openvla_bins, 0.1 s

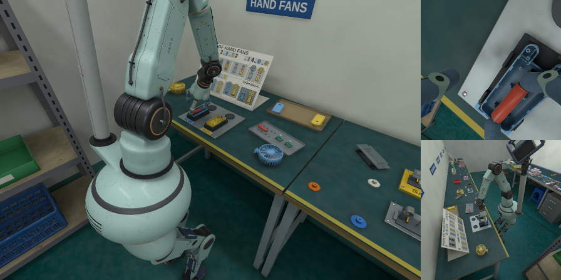R -80 -160 1022, -33 55 77, 64 73 -24, 64, tips 0 -43 146, 33 22 145, -31 20 145. Base. Camera 572, 0 -78 -63

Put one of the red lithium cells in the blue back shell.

128 126 127 128 128 128 122 128 128 128 128 128 128 127 128 129 128 128 128
